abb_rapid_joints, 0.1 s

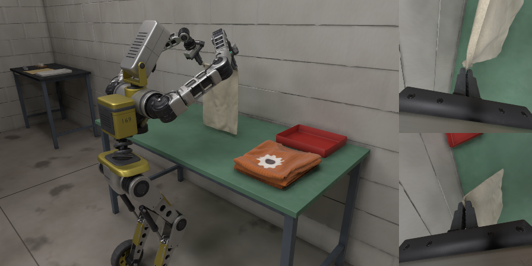R joints 122 22 -90 68 -91 86 -47, 593 -113 1225, 59 4 -80, -80 -5 -59, 4. L joints 123 27 -89 74 85 -90 -40, 579 150 1224, 59 4 -80, -80 -4 -59, 2. Torso joints 372. Base. Camera -664 -1265 1506, 61 71 -36, 75 -66 -2
T_ROB_R: MoveAbsJ [122.4,21.9,-89.8,68.0,-91.5,85.9,-46.8], vmax, fine, tool0;
T_ROB_R: g_MoveTo 3.8;
T_ROB_L: MoveAbsJ [122.5,27.1,-88.6,74.2,85.4,-90.2,-40.4], vmax, fine, tool0;
T_ROB_L: g_MoveTo 2.3;
Set_torso [372.0];
Set_base [0.0,0.0,0.0];

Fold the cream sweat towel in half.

T_ROB_R: MoveAbsJ [122.5,25.3,-89.5,76.0,-90.2,87.9,-42.4], vmax, fine, tool0;
T_ROB_R: g_MoveTo 0.0;
T_ROB_L: MoveAbsJ [122.2,29.8,-87.7,81.0,87.2,-92.7,-35.8], vmax, fine, tool0;
T_ROB_L: g_MoveTo 0.0;
